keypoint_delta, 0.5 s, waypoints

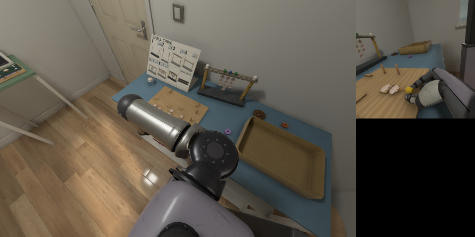R -22 671 370, 53 50 69, 80 -3 -60, 6, tips 13 25 104, 13 49 106, 6 37 58, -8 34 51. Base. Head -55 58. Camera 1490, 0 85 53, 100 0 0

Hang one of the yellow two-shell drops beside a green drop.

R524435520498514491489514498t499506498i501493498m500500501r500500500 B500500500
